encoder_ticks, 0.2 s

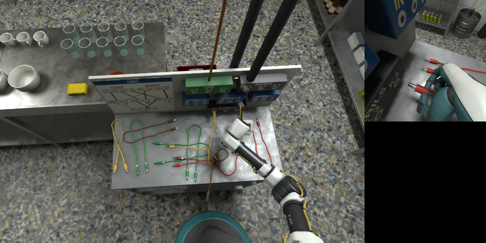R joints 5 42 80 10 -89 145, 375 -627 901, 45 -17 -87, -73 -63 -26, 2, tips 19 35 105, 18 59 107, 7 45 63, -10 43 55, -22 42 50. Torso joints 444. Base. Camera 354 -118 2003, 22 -28 -93, -80 -60 -1
2108,2529,2959,2166,1034,3697,2,19,35,105,18,59,107,7,45,63,-10,43,55,-22,42,50,444,0,0,2048

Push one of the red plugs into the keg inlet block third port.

2130,2520,2927,2157,1046,3679,0,22,57,92,23,38,94,7,45,63,-11,44,55,-22,42,51,444,0,0,2048
